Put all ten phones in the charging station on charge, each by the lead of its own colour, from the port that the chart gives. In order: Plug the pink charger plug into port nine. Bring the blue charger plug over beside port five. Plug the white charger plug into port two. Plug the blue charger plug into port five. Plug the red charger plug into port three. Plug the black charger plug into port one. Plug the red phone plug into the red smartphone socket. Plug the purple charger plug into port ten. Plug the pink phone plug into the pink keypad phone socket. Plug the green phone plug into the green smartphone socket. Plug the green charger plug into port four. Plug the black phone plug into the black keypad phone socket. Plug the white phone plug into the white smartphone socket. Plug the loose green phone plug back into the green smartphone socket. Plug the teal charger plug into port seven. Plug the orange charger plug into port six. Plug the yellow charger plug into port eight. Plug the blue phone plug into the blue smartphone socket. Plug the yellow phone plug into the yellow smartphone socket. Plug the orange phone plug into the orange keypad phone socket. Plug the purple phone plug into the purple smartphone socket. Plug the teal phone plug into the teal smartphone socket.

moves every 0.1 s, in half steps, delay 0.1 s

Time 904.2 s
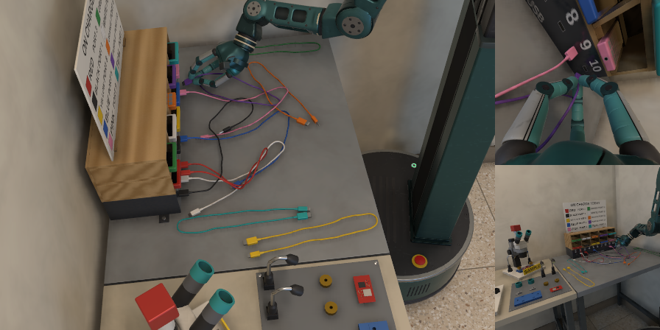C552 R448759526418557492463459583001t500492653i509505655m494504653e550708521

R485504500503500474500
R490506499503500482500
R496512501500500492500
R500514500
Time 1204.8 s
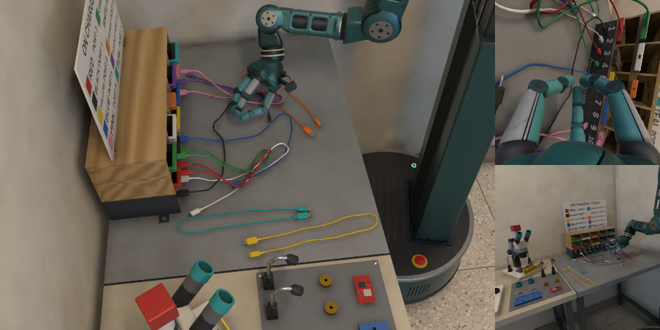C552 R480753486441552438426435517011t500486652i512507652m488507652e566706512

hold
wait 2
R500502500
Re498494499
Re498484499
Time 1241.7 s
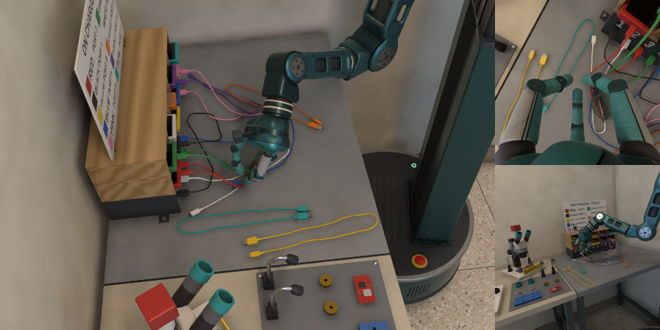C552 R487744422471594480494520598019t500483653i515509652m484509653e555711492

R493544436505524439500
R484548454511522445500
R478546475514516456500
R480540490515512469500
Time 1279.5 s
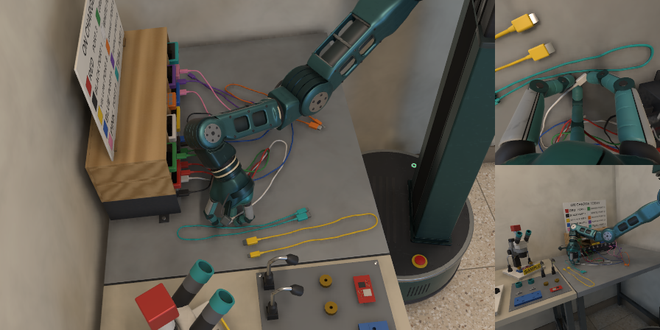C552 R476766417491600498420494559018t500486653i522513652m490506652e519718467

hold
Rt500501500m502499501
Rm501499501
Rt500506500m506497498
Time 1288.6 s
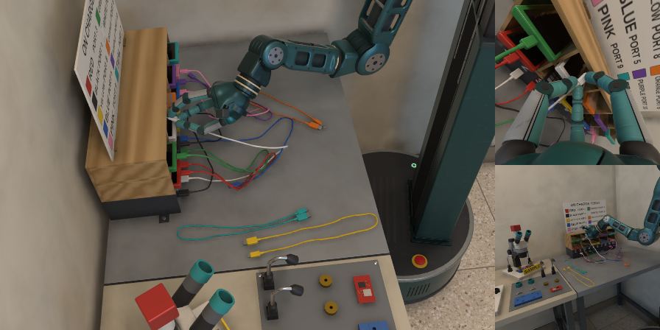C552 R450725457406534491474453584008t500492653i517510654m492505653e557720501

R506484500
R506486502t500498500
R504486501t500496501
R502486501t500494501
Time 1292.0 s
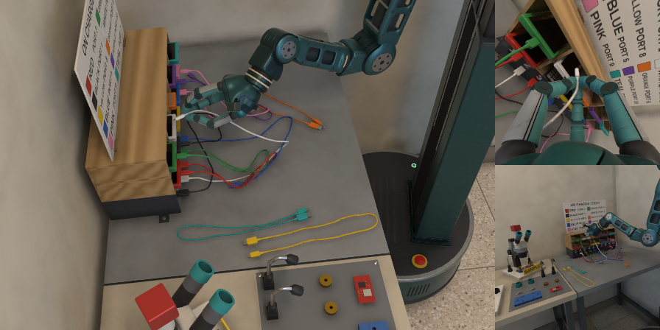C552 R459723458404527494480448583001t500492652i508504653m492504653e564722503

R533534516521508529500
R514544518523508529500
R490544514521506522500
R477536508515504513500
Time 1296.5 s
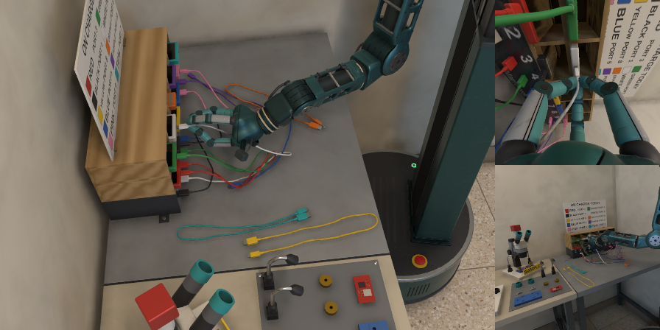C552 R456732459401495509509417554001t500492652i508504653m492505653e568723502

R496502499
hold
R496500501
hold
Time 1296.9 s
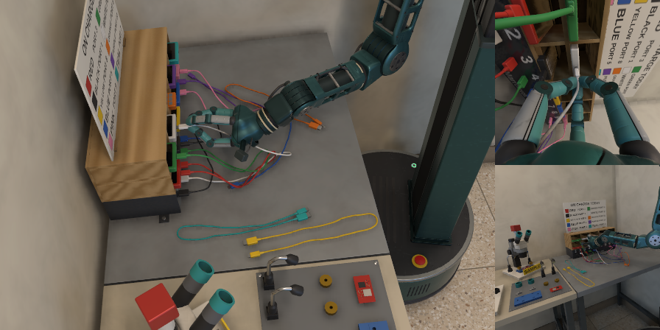C552 R456732459401495509509417554001t500492652i508504653m492505653e568723502

hold
Rt500499501i499500499
Rt500499502
Rt500499502i498499498
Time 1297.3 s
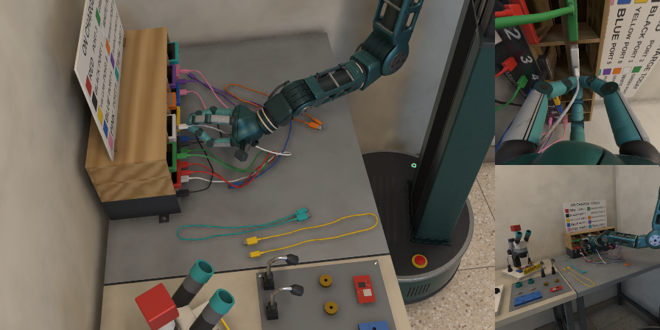C552 R456732459401495509509417554002t500491653i509505653m492505653e568723502

Ri497498498
Ri495497497
Ri494496497
hold
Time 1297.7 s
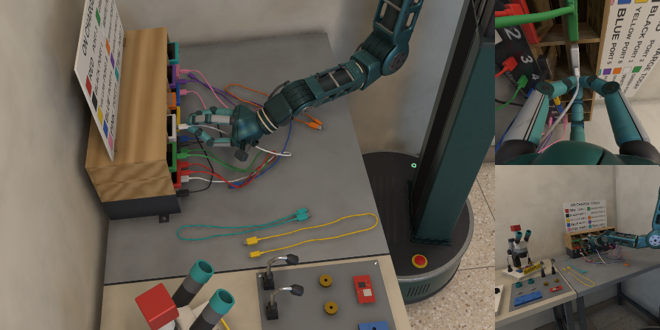C552 R456732459401495509509417554002t500491653i508505653m492505653e568723502

hold
R494500498
hold
R492500500
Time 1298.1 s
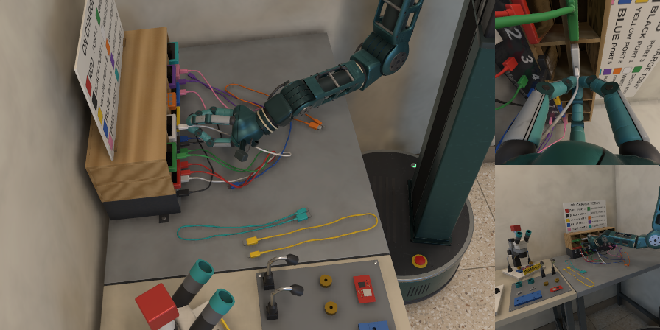C552 R456733459401495509509417554001t500491654i508505653m492505653e568723502

hold
R492500500
R490502499
R490500497
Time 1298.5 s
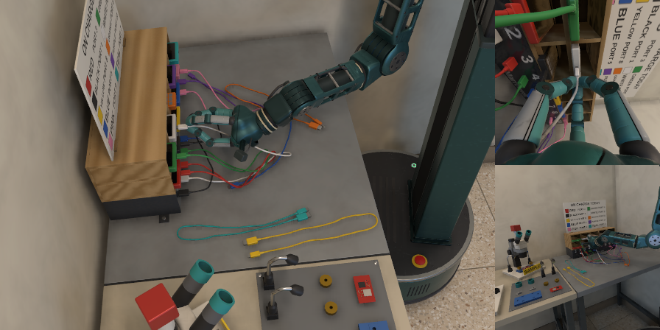C552 R455733459401495509509417554001t500491654i508504652m492505653e568723502

R490498497t500501498i499500500
Rt500502497
hold
Rt500503497i498499500
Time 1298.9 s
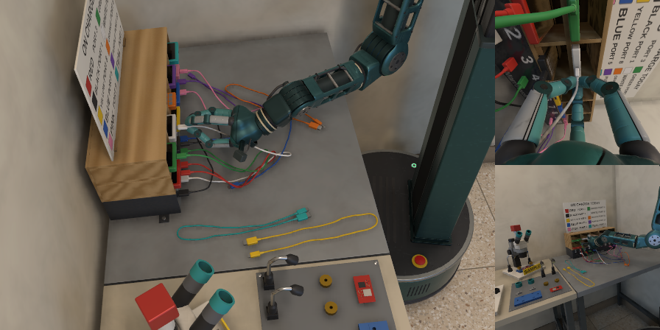C552 R455733459401495509509417554002t500491652i508504652m492505653e567723502

Rt500504498
Rt500505499
hold
hold
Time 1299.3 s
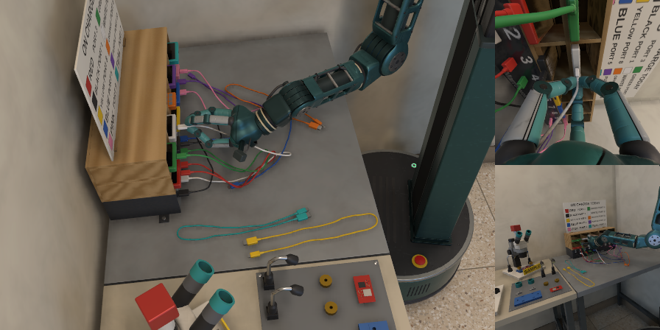C552 R455733459401495509509417554001t500492652i508505653m492505653e567723502

hold
hold
R490500497
R488500497
hold
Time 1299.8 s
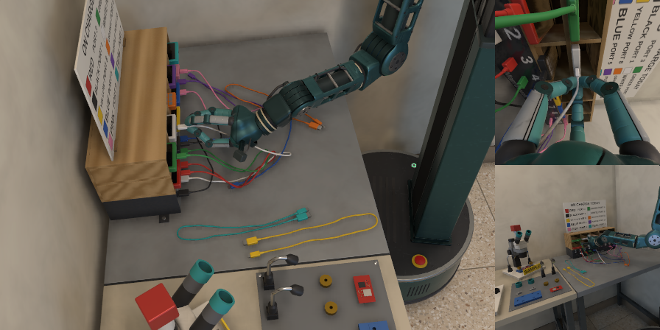C552 R455733459401495509509417554001t500492652i508505653m492505653e567723502

R488500497
R487500496
R486500498t500500501i499499499
R486500498
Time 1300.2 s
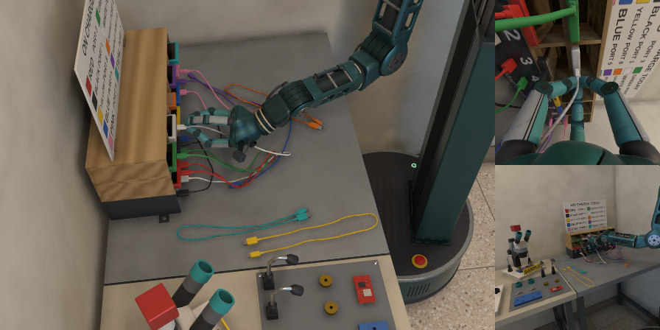C552 R454733459401495509509417555001t500492653i508505653m492505653e567722501

Ri498499499
Ri497498499
Rt500501499
R488500497i496497499
hold
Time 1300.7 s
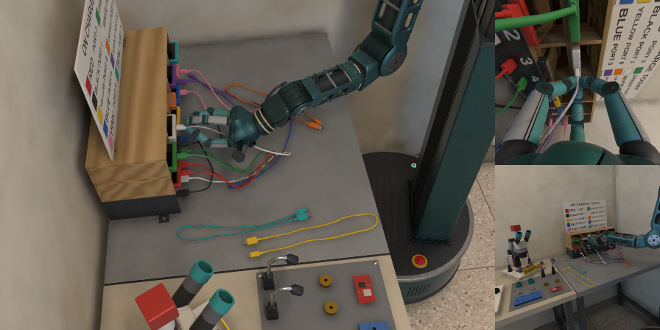C552 R454733459401495509509417555001t500491653i508505652m492505653e566722501

hold
hold
hold
hold
hold
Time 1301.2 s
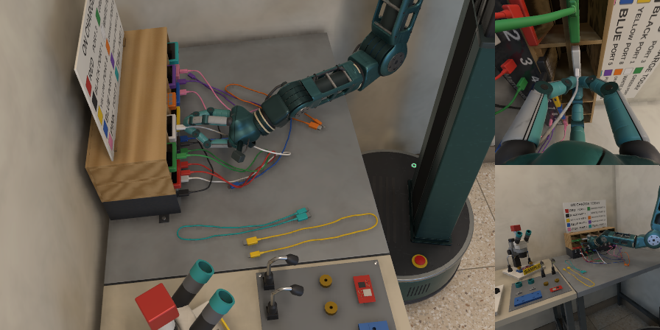C552 R454733459401495509509417554001t500491653i507504652m492505653e566722501

hold
hold
R486498498
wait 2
R487500496
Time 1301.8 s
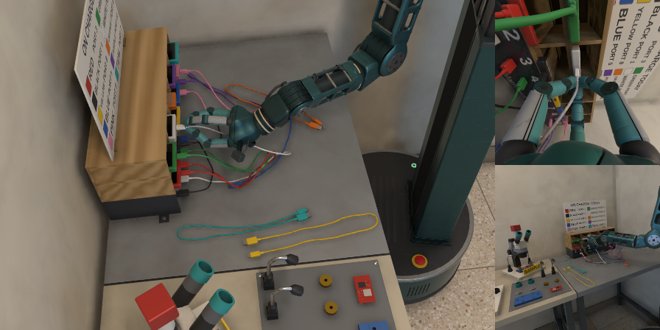C552 R454733459401495509509417554001t500491652i507504652m492505653e566722501

hold
hold
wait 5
R490498499t500498500i502501500m499501499
R494498498t500492500i508505500m494504499
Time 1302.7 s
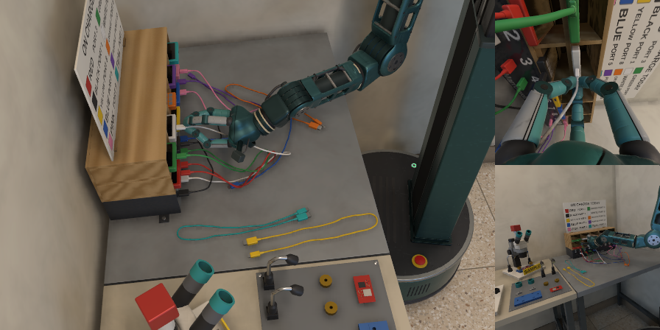C552 R454733459401495509509417555001t500491652i507504652m492505653e566722501

R498500499t500487500i512507500m491505500
R502500501t500487500i512507500m493504500
R508500502t500495500i505503500
Rt500501500i500500501
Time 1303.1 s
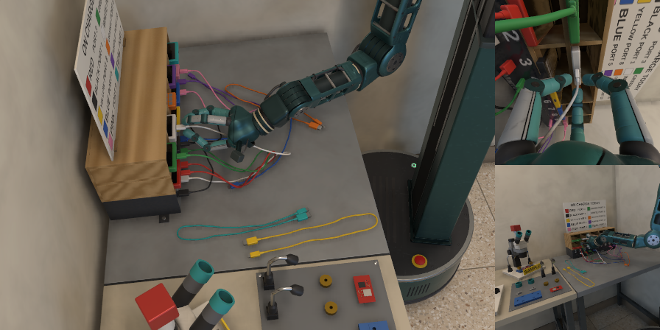C552 R454733459401495509509417555025t500477652i519511652m484509652e567723502

R514498502t500503500i498499500
R522498502i498499500
R532494503
R536488504
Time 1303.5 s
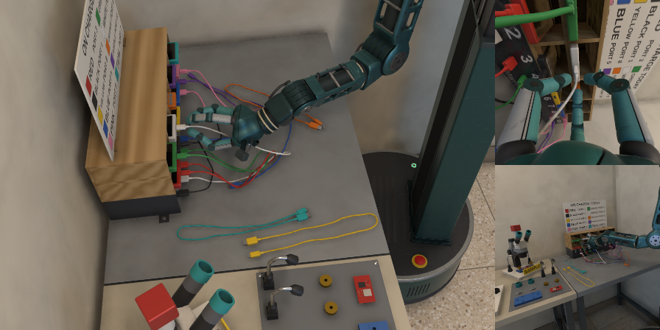C552 R458732459400495509509417555022t500480652i517510652m484509652e570723504

R526490503
hold
hold
Rt500501500
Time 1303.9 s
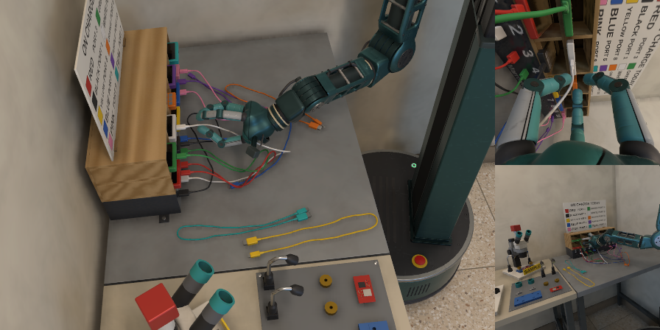C552 R462731460401495509509417554022t500480652i517510652m484509652e573723505

hold
hold
hold
hold
hold
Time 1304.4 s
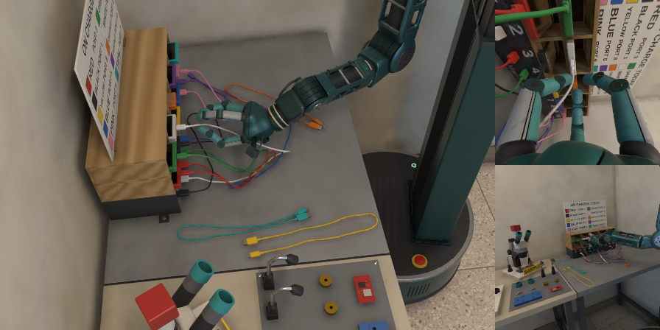C552 R462731460401495509509417554022t500481653i517510652m484509652e572723505

hold
R511500491510496501500t500505500i496498500m504498500
R519504476523490500500
R511510455540482499500t500502499i497499499m503499499
R493516436554474499500t500507497i491495496m509495496
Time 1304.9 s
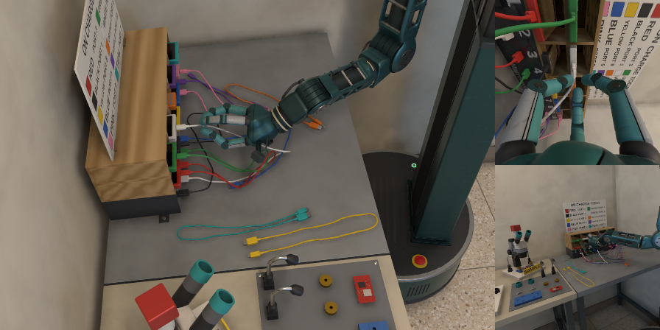C552 R464732453400494498505407536014t500485652i513508652m487507652e572723504

R486524425561470497500t500502499i498499499m502499499
R486528425562468495500t500505498i494497497m506497497
R492530427560466494500t500507497i492495495m508495495
R498530427558466492500t500497501i503502502m496502502
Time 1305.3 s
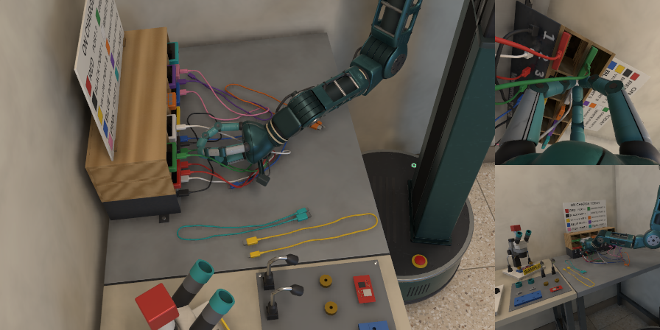C552 R461737438403502477499400498000t500491650i507504649m493504649e565722497

R505532431557464489500t500495503i506504505
R509536432557462489500i508504505
R512538435555460489500i507504503
R517538438553460488500i505503502
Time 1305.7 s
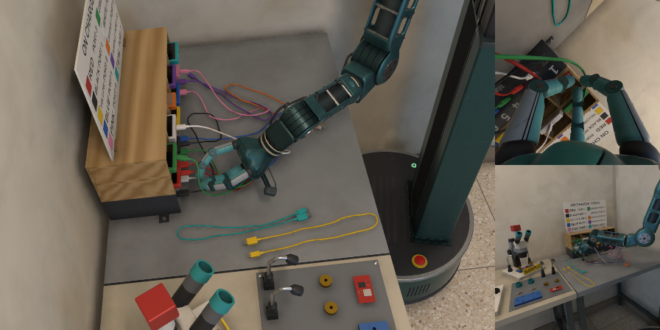C552 R463746423413523456498410457012t500486653i513507653m488507652e559719489

R523536446554460486500i502501501
R528536452554458484500i499499500
R533534457553456482500i497498499
R538534461549456481500
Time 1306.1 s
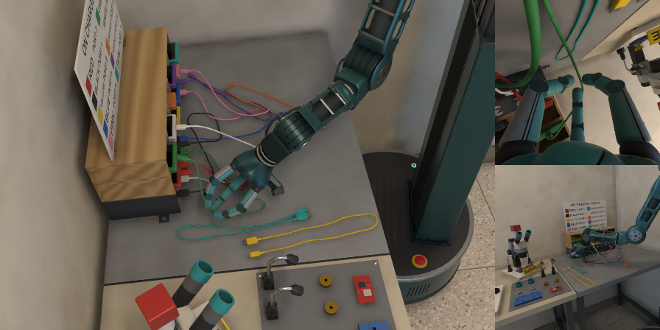C552 R470754413432551447508433426015t500485653i514508654m486508652e553714480

R542530468550456479500m502499500
R547526474550456479500
R550518483548456478500
R555514490546454476500i500500499
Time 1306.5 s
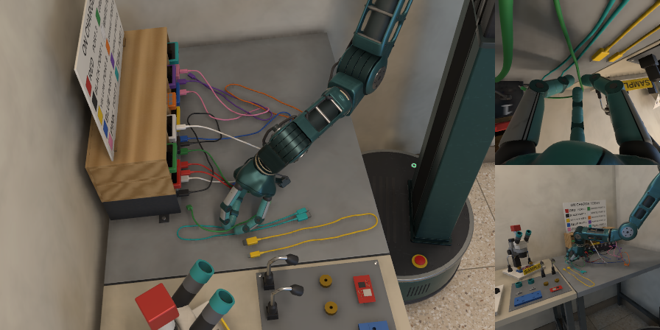C552 R480760407459578452526460412012t500485653i513507653m488507653e549709472

R555508495545454473500m499500500
R558502500544456471500
R560492507542456468500
R561484511542454468500
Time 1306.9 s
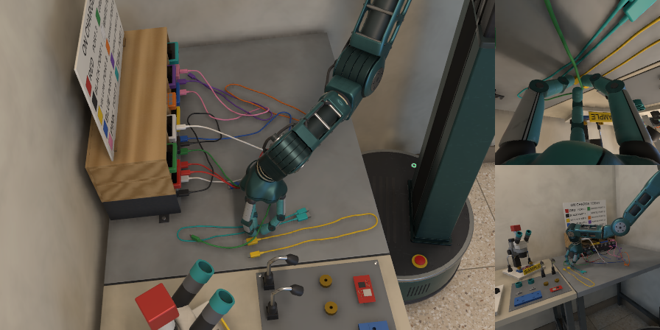C552 R494761408490595472549480415013t500485653i513507652m487507653e546702463

R564474516541454466500
R561470519539458465500
R551474517531464469500
R540484511524472475500
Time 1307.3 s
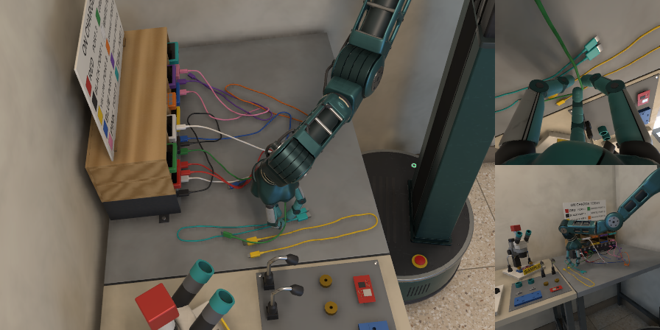C552 R507756412518598500569487429013t500485653i513508652m487507653e544694455

R523494507514486487500
R508498502505496495500
hold
hold
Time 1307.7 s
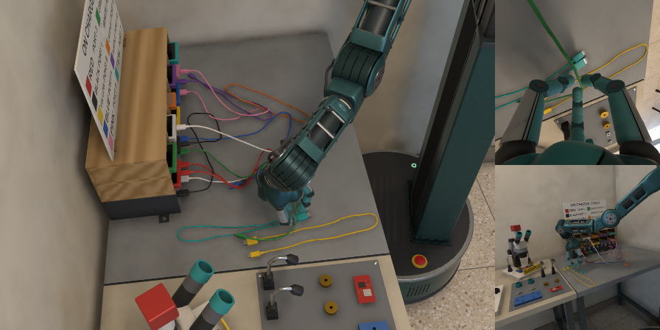C552 R510755413524597508573487433013t500485653i513508652m487507653e544692453

Ri502501500
Ri505503500
Ri505503499
Ri505503499
Ri505503500
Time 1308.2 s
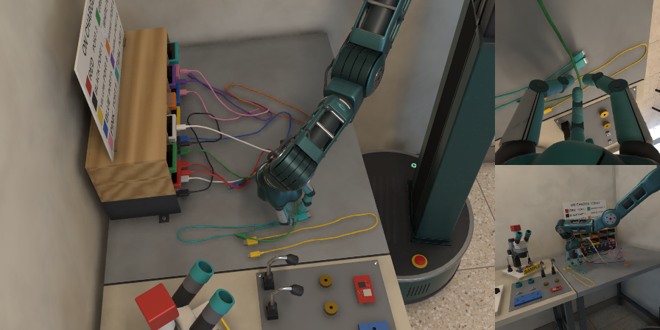C552 R510755413524597508573487433016t500485653i517510652m487507653e544692453

Ri507504501
Ri507504501
Ri507504501
hold
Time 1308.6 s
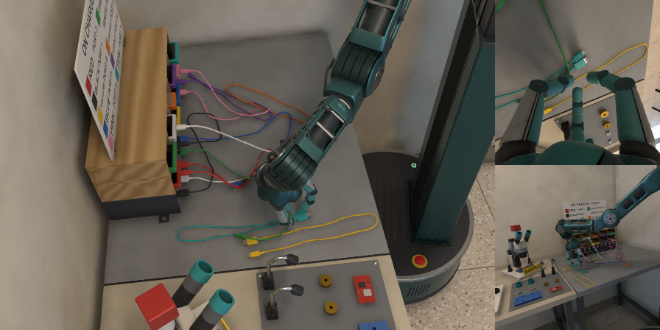C552 R510755413524597508573487433022t500485653i525514652m487507653e544692453

hold
hold
hold
hold
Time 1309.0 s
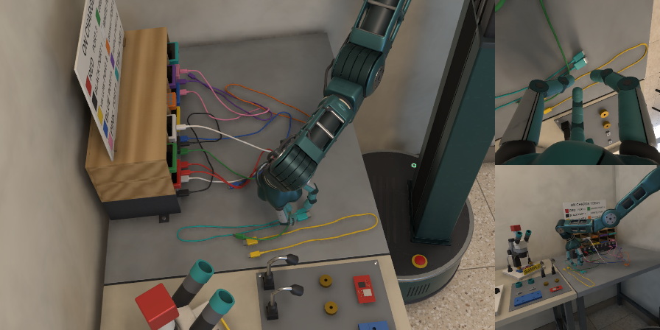C552 R510755413524597508573487433024t500485653i528516653m487507653e544692453

hold
hold
hold
hold
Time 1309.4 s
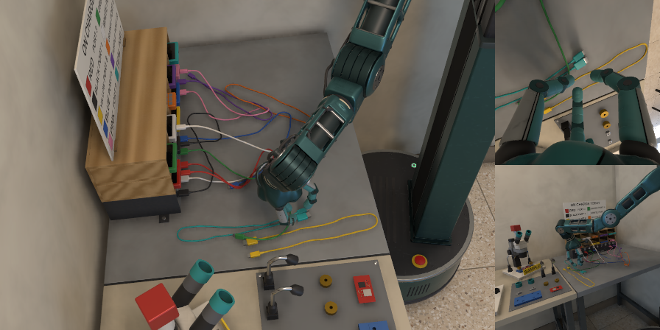C552 R510755413524597508573487433024t500485653i528516653m487507653e544692453

hold
R498498499498500501500
R498486501492500506500
R498474501483502510500
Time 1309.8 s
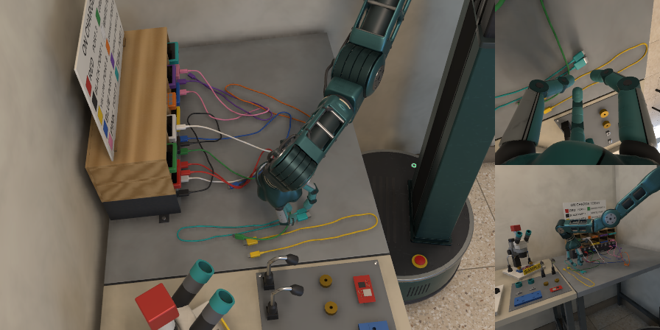C552 R510755413523597506573487433024t500485653i528516653m487507653e545694455

R499478504472506517500
R498488506462510523500
R496492505456520523500
R491492502452530522500
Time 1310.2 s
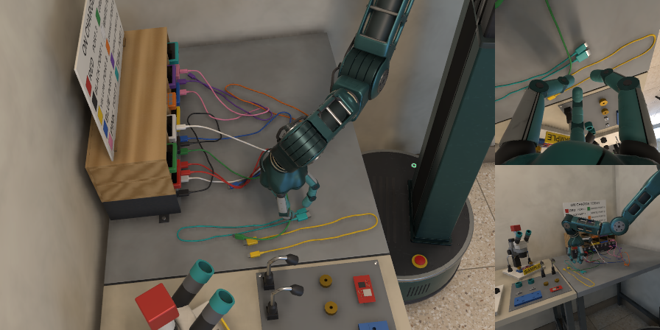C552 R509751413509598483571482432024t500485653i528516653m487507653e551707467

R487494503451540519500
R485498500453548514500
R484498500454552508500
R482500499455554504500
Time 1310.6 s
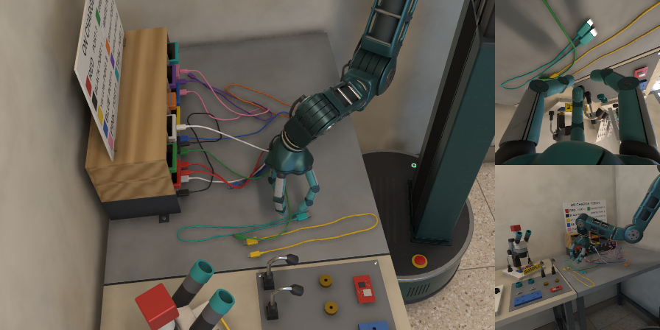C552 R506749412487586451552464422025t500485653i528516653m487507653e558715480

R484502500456556500500
R484502498457556496500
R487502496458556492500
R487502496459556491500
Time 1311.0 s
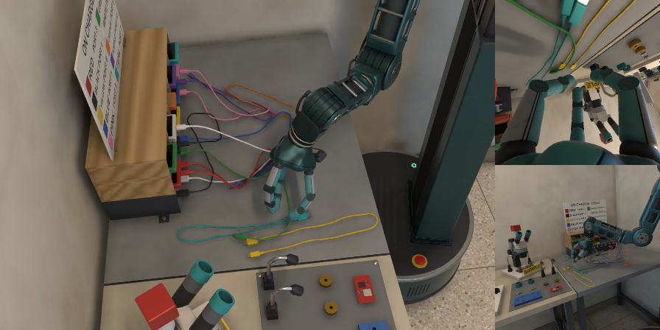C552 R501749411464568437519439423025t500485653i528516653m487507653e562719487

R487502496462556489500
R485502496462558487500
R487502496461558483500
R487502496462556481500
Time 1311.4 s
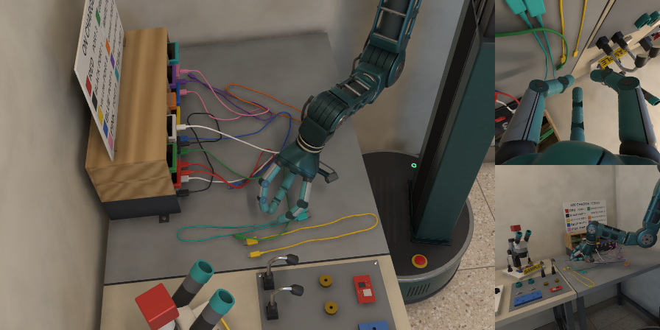C552 R498749411442554439484419443025t500485653i528516653m487507653e564720489

R487504496464556481500
R485502494466558480500
R485500494465558478500
R485500494465556476500
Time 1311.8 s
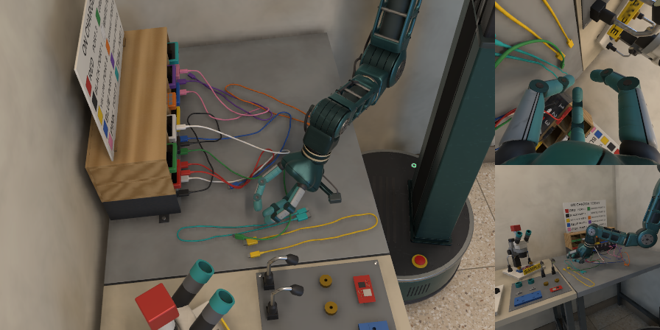C552 R494749410425549456452414485025t500485653i528516653m487507653e564719487

R487502496468556474500
R487500496468556472500
R487502496468556472500
R483500495469556470500
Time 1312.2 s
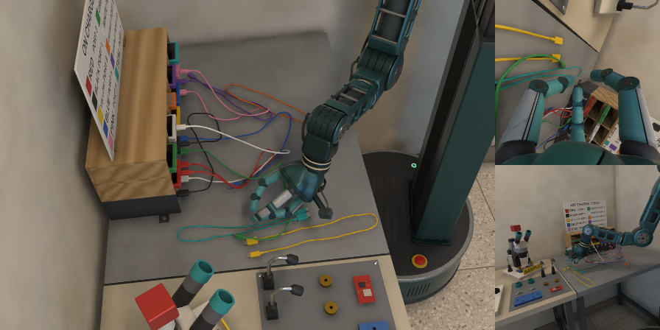C552 R491750409421555473439424522025t500485653i528516653m487507653e561717482

R483500495471556469500
R483500493471556469500
R483500495474556468500
R483500495474556466500
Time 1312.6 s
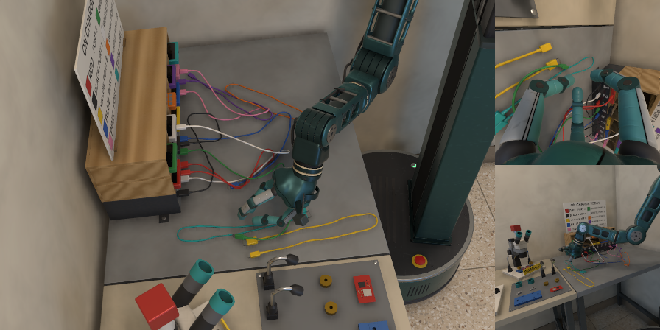C552 R488751408428569492442446561025t500485653i528516653m487507653e555713476

R483500495474556466500
R480502496477556464500
R478504496479554463500
R476506495484552462500
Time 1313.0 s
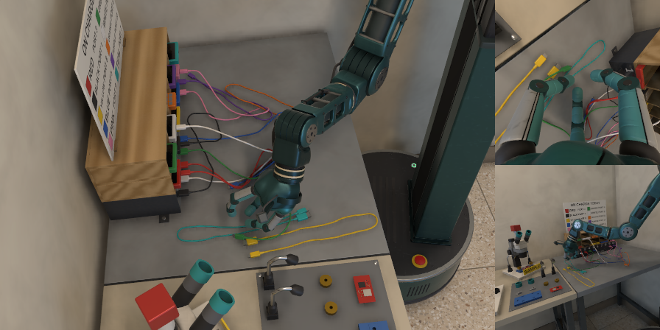C552 R484752408451587506467475591025t500485653i528516653m487507653e547708471

R476514495489544466500
R478518496493534473500
R488514499498518485500
hold
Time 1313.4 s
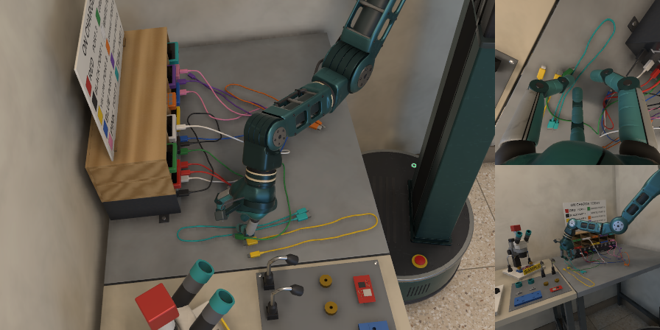C552 R481755407471595511487484598025t500485653i528516653m487507653e539700466

hold
hold
Rt500497500m497501500
hold
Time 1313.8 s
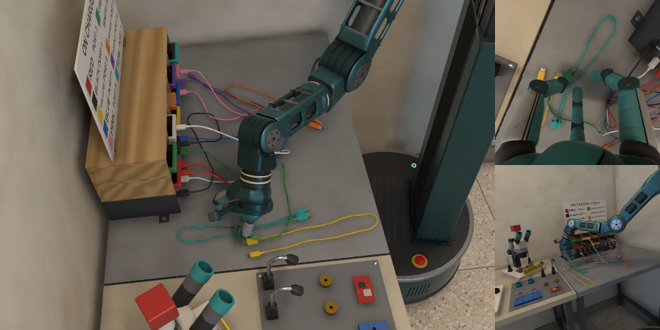C552 R481755407471595512487484598025t500485653i528516653m487508653e539701466

hold
R500500500
hold
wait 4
R497514495502496499500
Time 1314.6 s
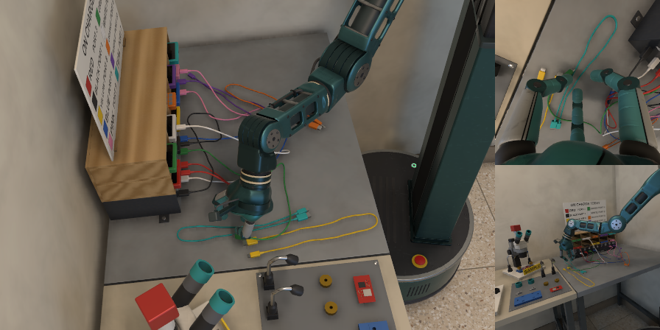C552 R481755407471595511487484598028t500482653i528516653m485509653e539701467

R496526493504494499500
R494532490504492499500
R494530490504492499500
R497524495504494499500
